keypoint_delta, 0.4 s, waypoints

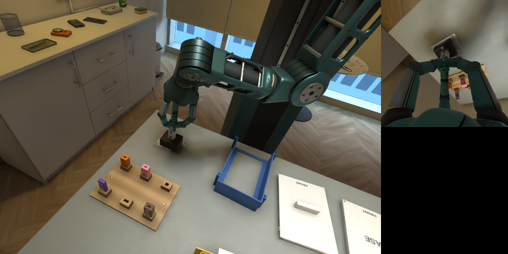R 5 407 450, -9 100 1, 10 2 -100, 10, tips 0 -12 152, 11 6 150, -14 8 152. Base. Camera 505, 9 68 73, 99 -13 0

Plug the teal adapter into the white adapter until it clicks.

R502516500502501518506501480t500531478i467481470m538478467 B500500500
